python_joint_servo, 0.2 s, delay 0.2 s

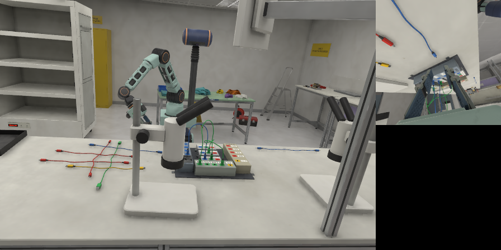R joints 32 32 -10 101 47 73 44, 477 -144 120, 24 63 -74, -94 35 0, 36. Torso joints 429. Base. Camera 1801 -111 606, -94 12 -31, 10 99 8
arm.servo_j([0.561, 0.563, -0.181, 1.768, 0.822, 1.278, 0.763])
arm.gripper.move(0.036)
torso.move(0.429)
base.move(0.000, 0.000, 0.000)

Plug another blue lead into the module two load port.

arm.servo_j([0.535, 0.586, -0.188, 1.857, 0.852, 1.117, 0.738])
